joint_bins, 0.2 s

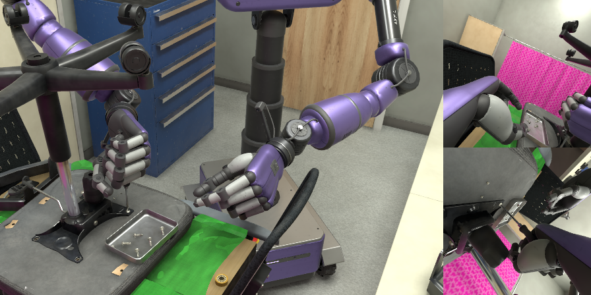R joints -1 83 -50 123 -55 -63 25, 618 -705 908, 70 -71 5, 70 67 -26, 0, tips 61 114 179, 35 73 111, 10 71 112, -17 66 102, -38 65 96. L joints 44 -2 -81 72 -23 -16 133, 657 -432 831, -8 -91 -41, -97 17 -19, 25, tips 26 -46 217, 36 -118 220, 3 -76 130, -18 -71 115, -37 -69 104. Torso joints 507. Camera 1647 -705 1605, -81 26 -52, 29 96 2

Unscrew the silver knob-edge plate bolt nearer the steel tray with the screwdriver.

128 127 128 126 125 127 127 0 128 128 128 128 128 128 128 128 128 128 128 128 128 128 128 128 128 128 128 128 128 128 39 128 128 128 128 128 128 128 128 128 128 128 128 128 128 128 128
